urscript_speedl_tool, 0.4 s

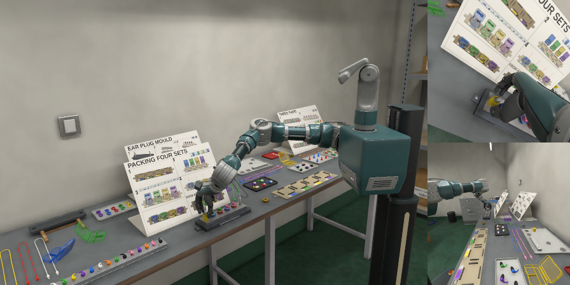R -62 607 1122, -4 100 1, -60 -3 80, 35, tips 15 22 124, 24 71 125, 6 71 125, -10 41 66, -21 39 59. Base. Camera 668, -1 27 96, 100 5 0

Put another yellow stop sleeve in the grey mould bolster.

speedl(in_tool([-0.068, 0.019, -0.141, 0.00, 0.00, 0.00]), a=5)
rq_move(164)
set_thumb([0.000, 0.000, 0.000])
set_index([0.000, 0.000, 0.000])
set_middle([0.000, 0.000, 0.000])
set_ring([0.000, 0.000, 0.000])
set_little([0.000, 0.000, 0.000])
set_base([0.000, 0.000, 0.000])
